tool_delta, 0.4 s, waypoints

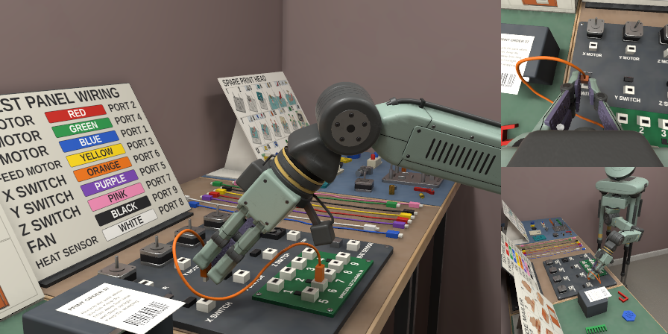R -42 268 663, -61 77 19, 33 4 94, 13. Base. Camera 1199, 0 22 98, 100 0 0

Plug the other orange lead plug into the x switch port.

R494501506500500500493
